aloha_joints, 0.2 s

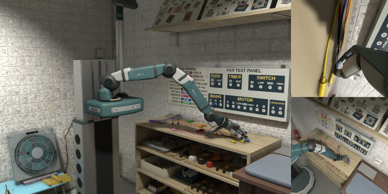R joints -46 72 72 -26 -67, 614 531 12, 81 4 -58, -5 100 0, 11, tips 14 29 124, 15 66 126, 7 44 74. Torso joints 660. Base. Camera 1287 -861 457, -73 67 -14, 68 73 -1
[-0.796, 1.262, 1.251, -0.456, -1.161, 0.11, 0.014, 0.029, 0.124, 0.015, 0.066, 0.126, 0.007, 0.044, 0.074, 0.660, 0.000, 0.000, 0.000]

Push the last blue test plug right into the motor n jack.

[-0.796, 1.266, 1.247, -0.456, -1.160, 0.15, 0.015, 0.026, 0.124, 0.015, 0.066, 0.126, 0.006, 0.044, 0.074, 0.660, 0.000, 0.000, 0.000]
